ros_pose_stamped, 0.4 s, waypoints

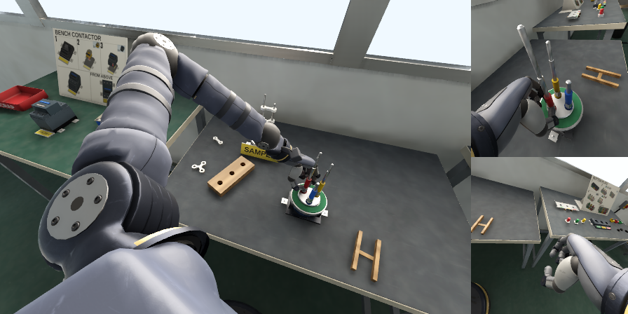R 360 -399 241, 0 26 -97, 100 0 0, 11, tips 17 28 106, 18 66 108, 6 43 74, -10 40 66, -21 39 59. L 497 191 83, -13 -40 -90, -95 32 0, 5, tips 20 -32 107, 18 -58 108, 6 -45 63, -10 -42 56, -22 -42 51. Base. Head 50 47. Camera 103 62 605, 44 52 -73, 76 -65 0
right_pose: {position: {x: 0.3603, y: -0.3987, z: 0.2410}, orientation: {x: -0.700, y: -0.702, z: -0.091, w: 0.092}}
right_gripper: {position: 0.0111}
right_thumb: {thumb_x: 0.0167, thumb_y: 0.0285, thumb_z: 0.1058}
right_index: {index_x: 0.0176, index_y: 0.0657, index_z: 0.1076}
right_middle: {middle_x: 0.0063, middle_y: 0.0434, middle_z: 0.0742}
right_ring: {ring_x: -0.0098, ring_y: 0.0397, ring_z: 0.0657}
right_little: {little_x: -0.0213, little_y: 0.0390, little_z: 0.0592}
left_pose: {position: {x: 0.4971, y: 0.1914, z: 0.0832}, orientation: {x: 0.570, y: -0.792, z: 0.129, w: 0.176}}
left_gripper: {position: 0.0046}
left_thumb: {thumb_x: 0.0203, thumb_y: -0.0317, thumb_z: 0.1074}
left_index: {index_x: 0.0183, index_y: -0.0578, index_z: 0.1083}
left_middle: {middle_x: 0.0063, middle_y: -0.0448, middle_z: 0.0627}
left_ring: {ring_x: -0.0100, ring_y: -0.0424, ring_z: 0.0560}
left_little: {little_x: -0.0218, little_y: -0.0415, little_z: 0.0509}
base: {forward: 0.0000, left: 0.0000, turn_left: 0.000}
head: {pan: 0.865, tilt: 0.818}

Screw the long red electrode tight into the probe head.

right_pose: {position: {x: 0.3599, y: -0.3996, z: 0.2413}, orientation: {x: -0.700, y: -0.702, z: -0.091, w: 0.092}}
right_gripper: {position: 0.0109}
right_thumb: {thumb_x: 0.0169, thumb_y: 0.0286, thumb_z: 0.1058}
right_index: {index_x: 0.0175, index_y: 0.0660, index_z: 0.1075}
right_middle: {middle_x: 0.0063, middle_y: 0.0434, middle_z: 0.0743}
right_ring: {ring_x: -0.0098, ring_y: 0.0398, ring_z: 0.0651}
right_little: {little_x: -0.0211, little_y: 0.0389, little_z: 0.0592}
left_pose: {position: {x: 0.4957, y: 0.1879, z: 0.0820}, orientation: {x: 0.509, y: -0.833, z: 0.112, w: 0.183}}
left_gripper: {position: 0.0000}
left_thumb: {thumb_x: 0.0186, thumb_y: -0.0479, thumb_z: 0.0970}
left_index: {index_x: 0.0217, index_y: -0.0405, index_z: 0.0977}
left_middle: {middle_x: 0.0063, middle_y: -0.0443, middle_z: 0.0632}
left_ring: {ring_x: -0.0101, ring_y: -0.0427, ring_z: 0.0559}
left_little: {little_x: -0.0214, little_y: -0.0415, little_z: 0.0509}
base: {forward: -0.0001, left: 0.0000, turn_left: 0.000}
